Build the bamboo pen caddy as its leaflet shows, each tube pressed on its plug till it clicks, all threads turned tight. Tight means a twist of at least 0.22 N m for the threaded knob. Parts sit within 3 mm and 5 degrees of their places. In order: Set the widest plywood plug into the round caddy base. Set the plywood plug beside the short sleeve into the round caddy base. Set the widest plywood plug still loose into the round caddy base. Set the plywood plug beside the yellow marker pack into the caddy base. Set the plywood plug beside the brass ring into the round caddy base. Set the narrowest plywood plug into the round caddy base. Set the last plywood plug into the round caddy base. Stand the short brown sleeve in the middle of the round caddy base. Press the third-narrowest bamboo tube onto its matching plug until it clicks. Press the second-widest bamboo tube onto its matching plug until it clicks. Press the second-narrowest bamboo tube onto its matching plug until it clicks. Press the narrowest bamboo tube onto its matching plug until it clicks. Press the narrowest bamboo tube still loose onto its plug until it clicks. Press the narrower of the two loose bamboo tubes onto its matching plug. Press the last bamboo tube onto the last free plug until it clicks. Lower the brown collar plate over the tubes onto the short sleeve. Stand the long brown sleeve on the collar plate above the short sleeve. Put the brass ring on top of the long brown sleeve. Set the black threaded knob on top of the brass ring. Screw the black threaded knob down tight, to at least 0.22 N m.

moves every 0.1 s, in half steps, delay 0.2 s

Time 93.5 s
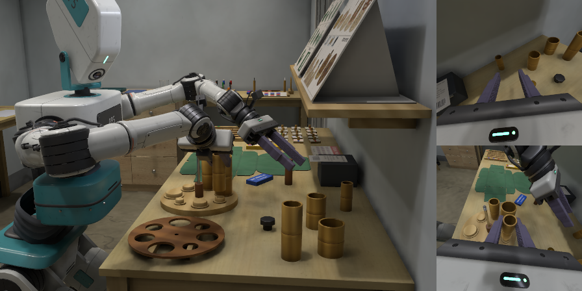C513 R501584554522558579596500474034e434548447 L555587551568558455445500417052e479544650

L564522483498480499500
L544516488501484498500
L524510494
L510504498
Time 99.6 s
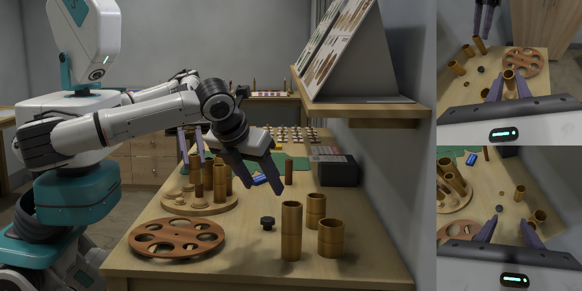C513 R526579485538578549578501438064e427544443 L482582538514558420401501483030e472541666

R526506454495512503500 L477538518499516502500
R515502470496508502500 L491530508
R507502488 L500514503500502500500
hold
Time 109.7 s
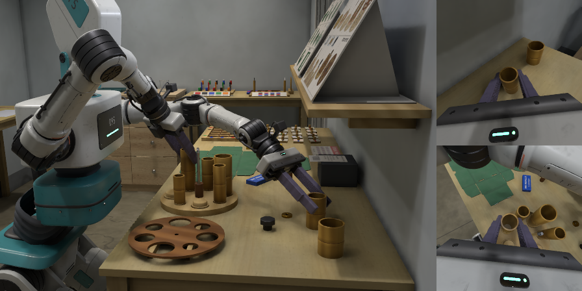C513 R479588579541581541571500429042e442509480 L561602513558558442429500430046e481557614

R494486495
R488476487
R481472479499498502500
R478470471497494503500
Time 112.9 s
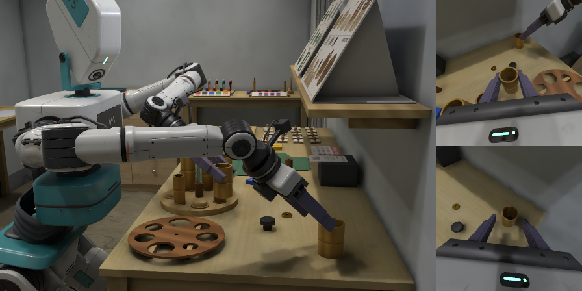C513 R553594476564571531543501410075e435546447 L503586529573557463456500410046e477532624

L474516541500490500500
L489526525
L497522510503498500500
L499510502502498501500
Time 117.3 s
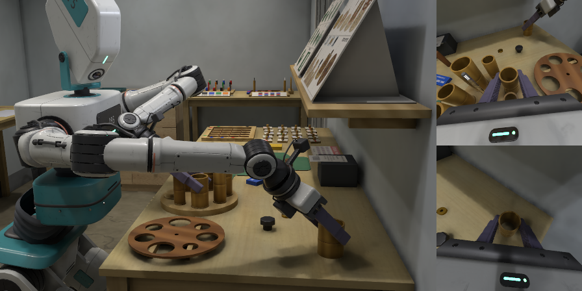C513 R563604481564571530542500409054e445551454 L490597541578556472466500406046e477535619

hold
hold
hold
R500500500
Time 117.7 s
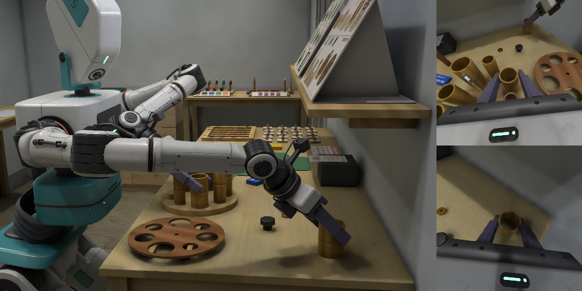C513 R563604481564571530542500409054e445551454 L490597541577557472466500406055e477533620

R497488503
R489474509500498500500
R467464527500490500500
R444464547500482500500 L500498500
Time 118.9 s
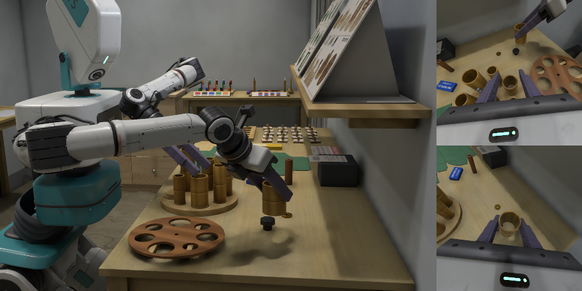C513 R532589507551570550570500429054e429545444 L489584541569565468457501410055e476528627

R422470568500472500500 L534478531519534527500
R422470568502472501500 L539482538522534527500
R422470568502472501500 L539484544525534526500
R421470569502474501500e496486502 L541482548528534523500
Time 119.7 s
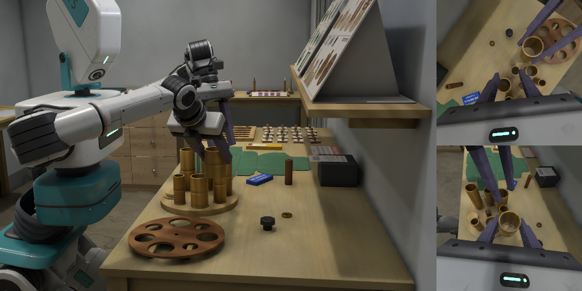C513 R497575537527571565592500462054e424541443 L503573557519594473418500442055e476532646

R421490572503472500500 L527488530519522508500
R424502572503470500500 L517492520513514503500
R433526567500468500500e534496518 L509496511
R447548557500470500500e537500521
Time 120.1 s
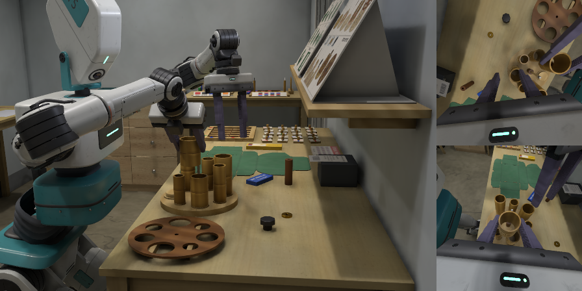C513 R479573553513570570598500482054e427539445 L510569565506599486409499460055e477531639

R461562543500474500500
R475568529500480500500 L500500500500500500500
R486562517500486500500
R494548508
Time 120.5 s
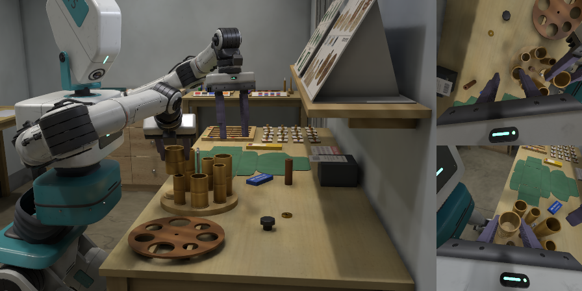C513 R468584564498571571600500503054e435539449 L510569566506599487408500461055e477530638

R499526502500498500500
R501510498
hold
hold
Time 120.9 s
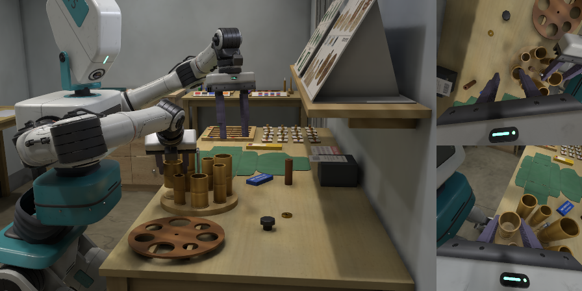C513 R467592566494570571600500508054e439544450 L510569566506599487408500461055e477530637

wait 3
R499498502
hold
R499498502
hold
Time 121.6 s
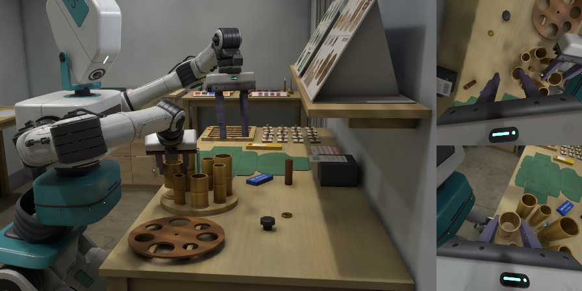C513 R467592566494570571600500508054e439544450 L510569566506599487408500461055e477530638

hold
R500508500
R503516500499500502500
R503520500
R500520500
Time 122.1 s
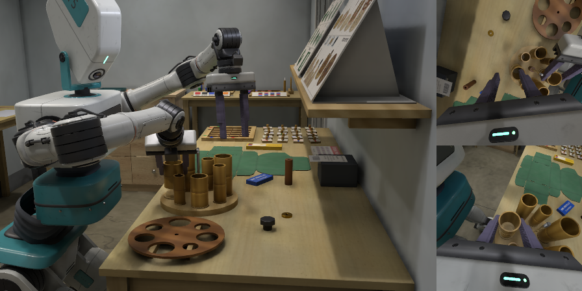C513 R467593566494571571600500508054e439544450 L510569566506599487408500461055e477530638

R498516499
R500514500
R500514500
R500518500
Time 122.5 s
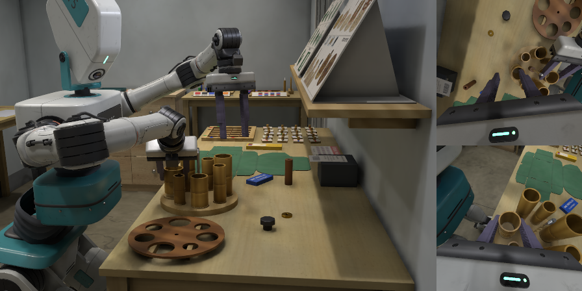C513 R467597566494571570600500508054e440546450 L510569566506599487408500461055e477530638

R500524500e502504501
R500528500
R502528501
hold
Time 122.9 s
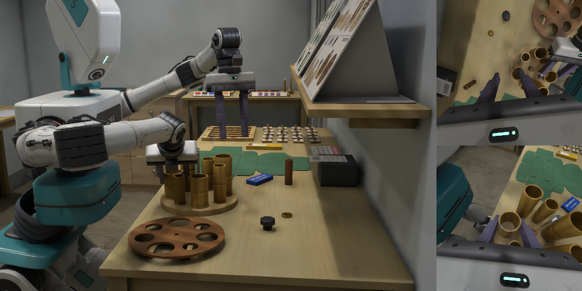C513 R467599566494570571600500508054e440546450 L510569566506599487408500461055e477530637

hold
hold
R502514501
R502502501496500499510
R500500500496500499508
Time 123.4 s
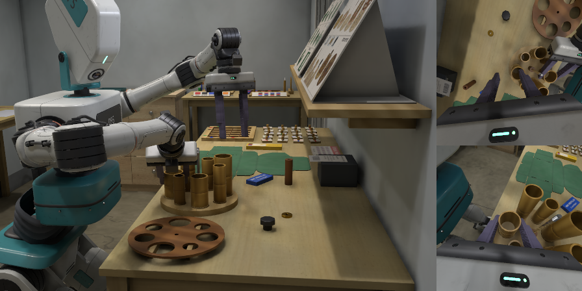C513 R467600566494570572600500508054e439547450 L510569566506599487408500461055e477530638

hold
hold
R503500500500500500500
hold
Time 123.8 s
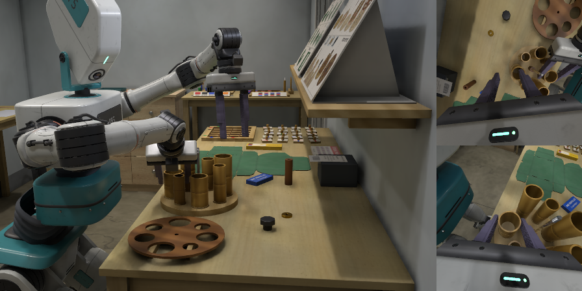C513 R467600566494571570600500508062e440546450 L510569566506599487408500461055e477530637

R500498497
R499490489
R501478480
R505468470498498499500
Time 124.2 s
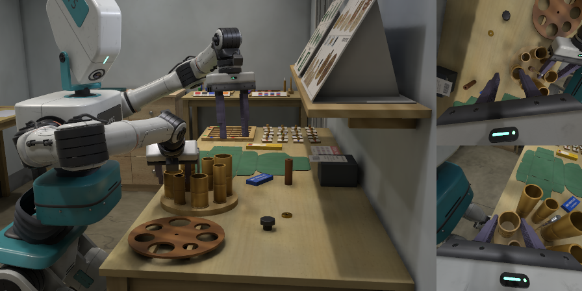C513 R467599566494571570600500508062e440546450 L510569566506599487408500461055e477530637

R506462458497496500500
R512454442492492501500
R517450428487488500500 L500502497
R520462415484486497500e480482493 L489506485
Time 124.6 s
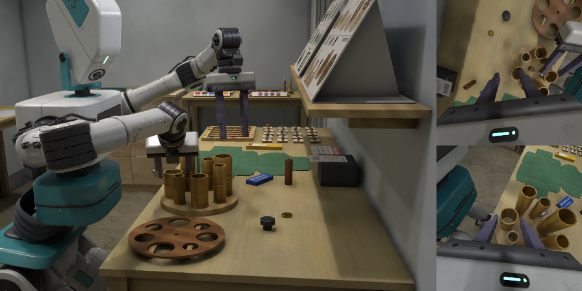C513 R468592557493572569599500510062e435546447 L510569566506599487408500461055e477530637

R520478405481486497500e481488492 L477512468500502500500
R520496399480488496500e482494493 L464520446500504500500
R522512396477490496529e482500490 L454528430500504500500
R521524395477492496500e484502491 L448532422500504500500
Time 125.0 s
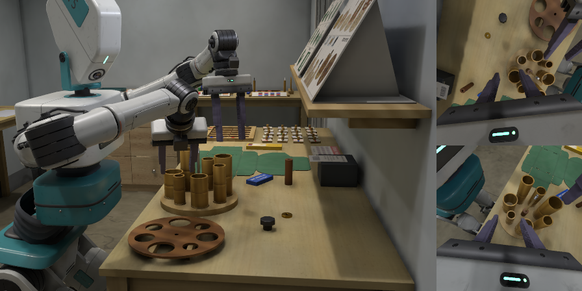C513 R473584538488580559598500520062e430543445 L507571561506599487408500462055e477530636

R520528396478492495500 L445534420500504500537
R520530396478492495500 L444536424498504499500
R521532397478492495500 L443540425497504500500
R521532397478492495500 L443546431497504500500
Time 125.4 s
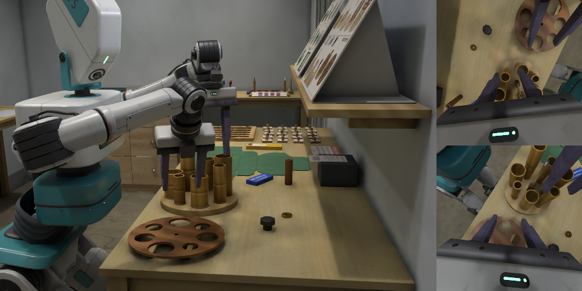C513 R477589515488589545596500526079e426544443 L495578544505599487406501465055e477531624

R521532397477492493500e487502494 L441550437
R520534399477492493500e487504494 L435554447500500500500
R520532399480492493500e487506494 L430558459500496500500
R519532403481492495500 L431560473499494502500
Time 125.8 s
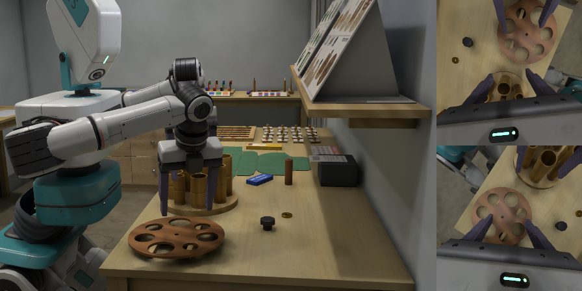C513 R482596493490595529595500532091e423546441 L482589529505599486406501467092e476534613

R518528410482494493500 L435554481499494502500
R514522431485494493500 L448542490502494501500
R509516452490496497500 L463530495502496501500
R506508474494498498500 L480516499
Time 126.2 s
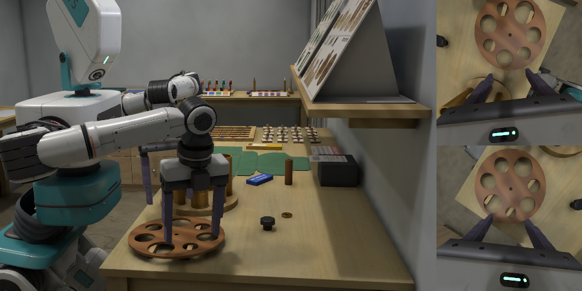C513 R486602472493598517593500537091e420548440 L468601523506599487407500463092e475538607

L493506502
R501500498 L499502502500498500500
hold
hold
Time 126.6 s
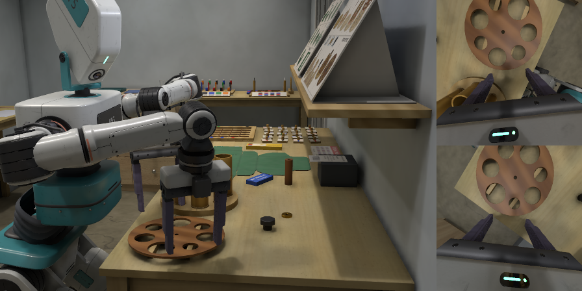C513 R487604467494599513592500539091e419549439 L464604523506599487408500461092e475539605

R499512502 L501510498
R499524504 L503524497
R499532504 L501532496
R500534503 L500534497
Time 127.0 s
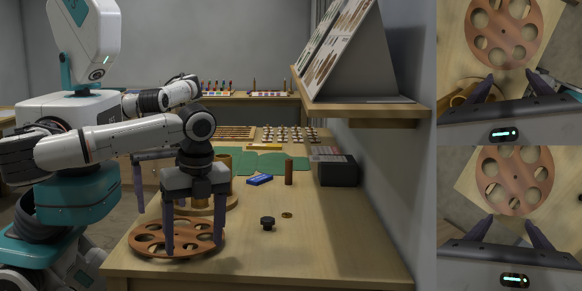C513 R487606468495599513592500539091e419549439 L464606523506599488408500461092e475540605

R499528502 L500528500500502500500
R499520502 L501518498
R498508506 L502510494
R495502509 L503504490
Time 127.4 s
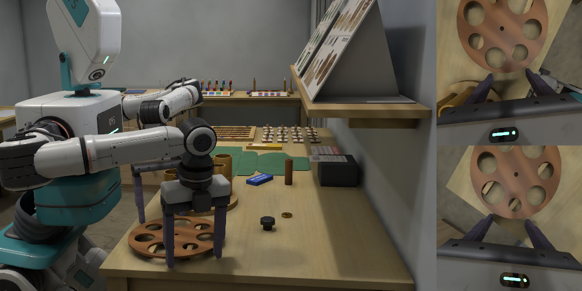C513 R487612468494599513592500539091e419551439 L464612522505599487408500462092e476543604

R497500510 L506500490
R498500509 L505500491
R497500510499500502500 L505500491
R494500513 L505500488
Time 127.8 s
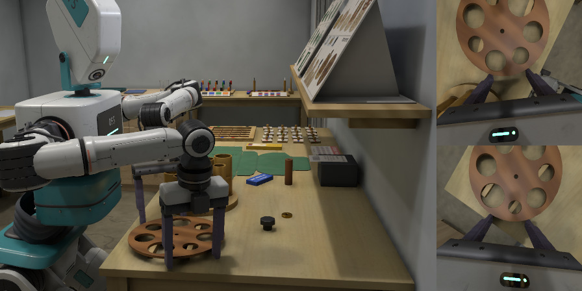C513 R486613470495599513592500539092e418552439 L465613521505599488408500462092e475544603

hold
hold
R496486515 L505484488
R496468515504502501500 L506468490
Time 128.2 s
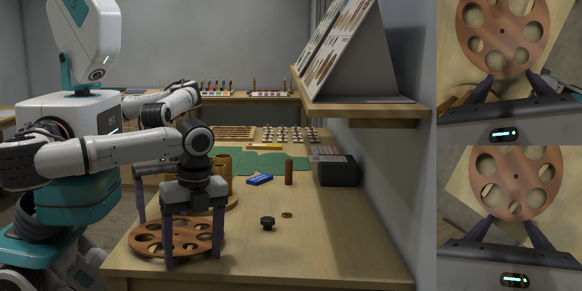C513 R486613470495599511592500539092e418551439 L465613520505599489408500462093e475544602

R488450514504510501500e490482499 L514448493494508498500
R480438512504518501500 L523434498493518499500
R476432516504524501500 L527428502494524500500
R475432521506528502500 L530428505494526500500
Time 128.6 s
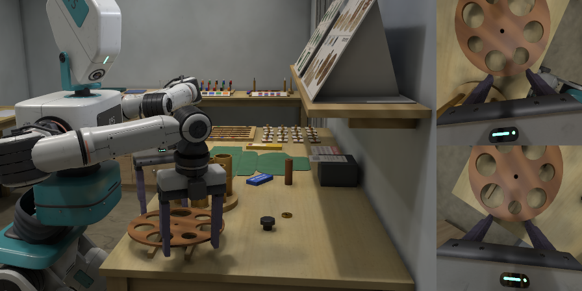C513 R485605469496599510594500534092e418549439 L466606521505599489406501467093e474541602

R474434525506528502500 L529430506493526499500
R476434532506528500500 L529432512493526499500
R476436537506528500500 L530432515494526500500
R478438544506528500500 L531436519494526500500
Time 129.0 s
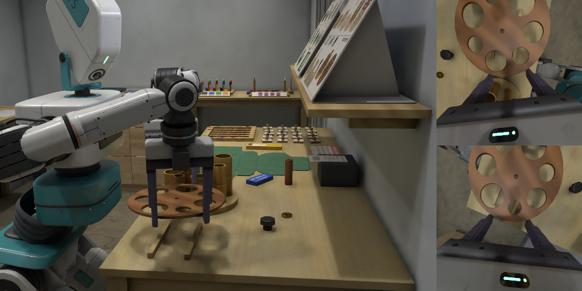C513 R480591471498599511599501514092e415547438 L472591526502599489401500486093e475537607

R482444553506528500500 L530442523494526500500
R482448561506528500500 L530446530494526500500
R483454570506528500500e509470511 L530454536494526500500
R485462574506528500500e511468512 L530462539494526500500
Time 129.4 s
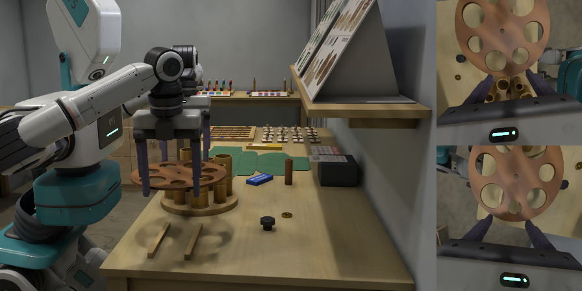C513 R475578479501599511600500493092e414543439 L479578533499599489400500508093e475533612

R487472581506528500500e514470514 L530470541494526500500e505492541
R489480585506528500500 L529478543494526500500e501486545
R489486588505528497500 L528486544494526500500e503492547
R490490589505528497500 L528492544496526502500e501494543
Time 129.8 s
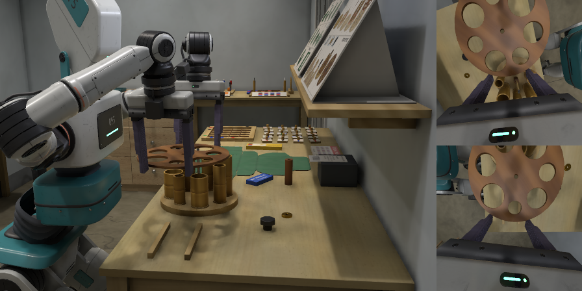C513 R471571492503599511596500472092e416537441 L487571545497599489404500529093e476531620

R492494590505528497500 L526496543496528502500e499492541
R492498593507528498500 L526496543496528502500e500498537
R492500593507528498500 L524498543496526502500e501500533
R495500593505528497500 L523502541497526503500e497496531
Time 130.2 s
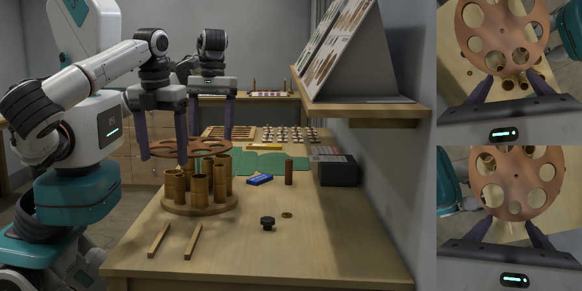C513 R468570509506599509588499452092e421530446 L495570557494599489412500548093e476529631

R497502594505528497500 L522502539497528503500e497498529
R497504594505528497500 L520504538496528502500e497500529
R499508594505528497500 L519510537496526502500e497498529
R502510591505526497500 L517512535497526503500e498504524
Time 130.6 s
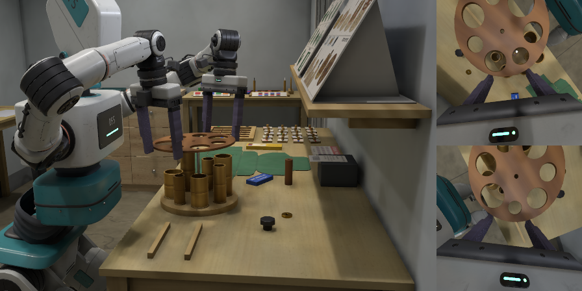C513 R465571527508599508576499435092e428521454 L501571569492599491425500566093e476529638

R503514571505520497500 L511516525497518503500
R507516548505512497500 L502518513497510503500
R509510526505506497500 L496512502
R510502513 L492506494
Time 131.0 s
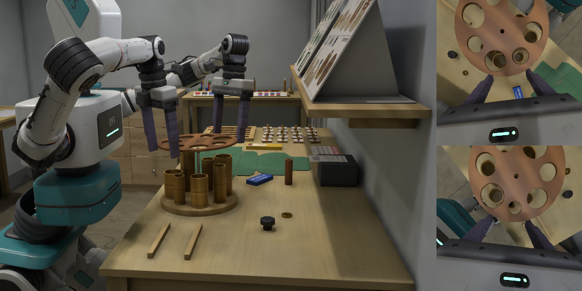C513 R464574542509599507564499423092e434512466 L506574578490599492436500577093e476530644

R509498511
hold
hold
R509496508
hold
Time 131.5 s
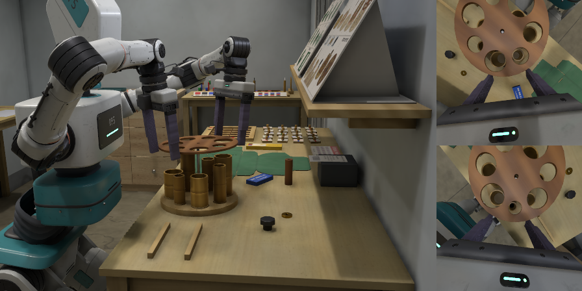C513 R464576544509599507563500423092e436512468 L507575579490599492437500578093e476531645

R508500506 L489500488497500500500
R506502505504500495500 L486502488
R506504505 L486506488
R508508506 L489510488
R509512508 L491514489
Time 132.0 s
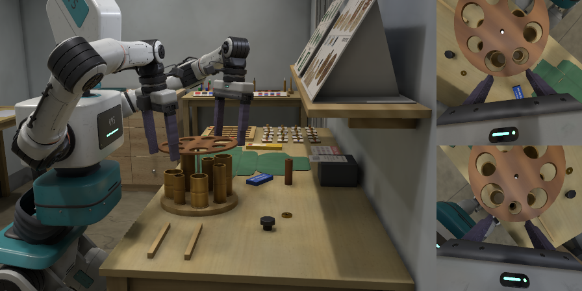C513 R464576544509599507564499423092e435512467 L506576578491599493437500578093e476531645

R509514508 L491516489
R509516508 L491518489
R509518508 L491520489
R509518508 L489522491
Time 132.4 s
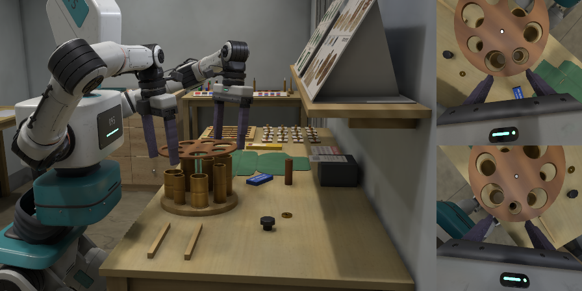C513 R464579543509599507564499423092e436513467 L506579578491599493437500578093e476532646

R509518508 L489522491
R509520508 L491522489
R509520508 L491522489
R509520508 L491522489
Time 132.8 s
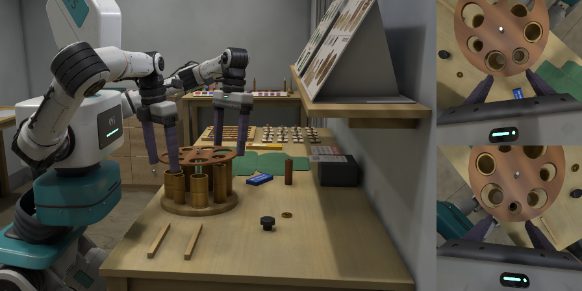C513 R464584543509599507564499423092e437515466 L506584578491599493437500578093e477535647

R508518509 L489522491
R509518508 L491522489
R509520508e503500503 L491522489
R509520508 L491522489
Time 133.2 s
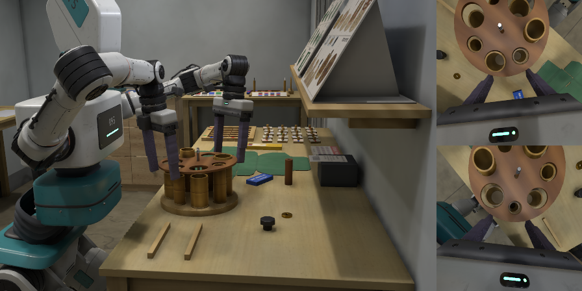C513 R463589543510599507564499423092e438516466 L506589578491599493437500578093e478537648

R509518508 L489522491
R511518509 L489522491
R511520509 L491522489
R509520508 L491522489
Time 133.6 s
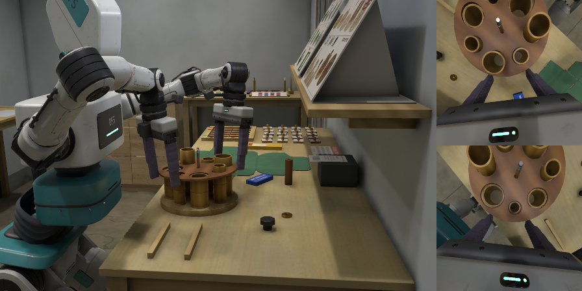C513 R464594543510599507564499423092e439517466 L506594578491599493437500578093e478539649

R509518508 L491522489
R509518508 L491522489
R509518508 L489522491
R509514508 L489516491
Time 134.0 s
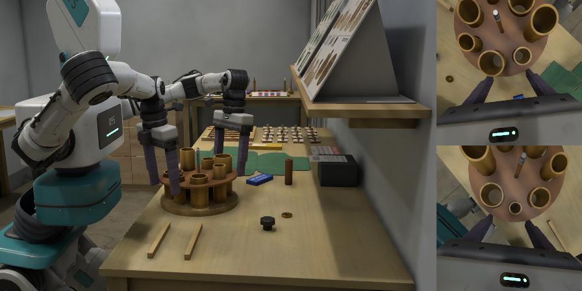C513 R464599543509599507564499423092e441518466 L506599578491599493437500578093e479542649

R509508508 L491510489
R509504508 L491506489
hold
hold
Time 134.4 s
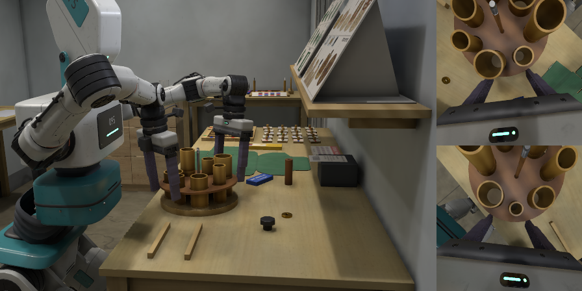C513 R464603543509599507564499423092e442520467 L506602578491599493437500578093e479544650

R506494505 L495498493
R500494500 L500498497
R494496495 L506498505
R488496490 L512496510
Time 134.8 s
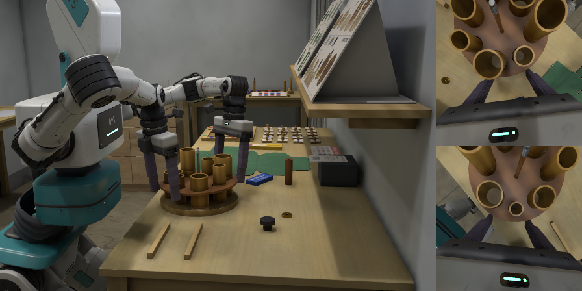C513 R464603543510599507563499423092e442520466 L506603578491599493437500578093e479544650

R488486490 L512484510
R492472494 L509470508499498502500
R496460492 L514458509499494502500
R504454483499498502500 L520456514497488503500e494478500
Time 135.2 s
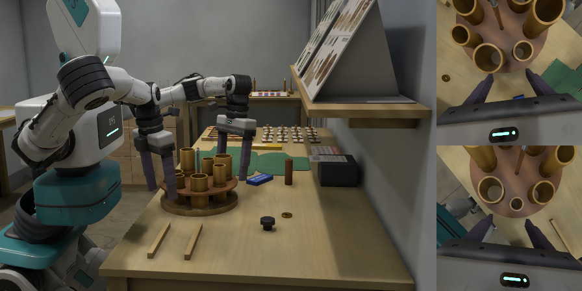C513 R462601542511599509563500423091e439520463 L508601579490599491437500578092e479544650

R524466465497494503500 L533470520492476506500e494488510
R545480449495490506500e488516480 L546488529488462511500
R557486438494486508500e494518482 L554496532487456512500
R563486435492484506500 L554496532485456511460
